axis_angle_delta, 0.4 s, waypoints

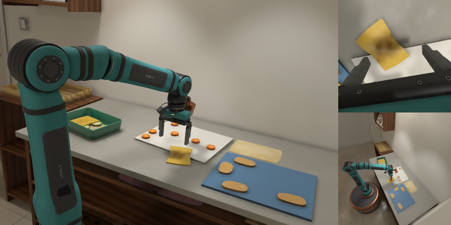R 512 -161 83, 0 1 -100, 15 99 1, 110. Camera -574 -574 600, 87 35 -33, 40 -92 7

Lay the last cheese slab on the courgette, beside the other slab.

position: -0.3 -3.4 -0.1; rotation: -0.67 0.13 0.73 0.7
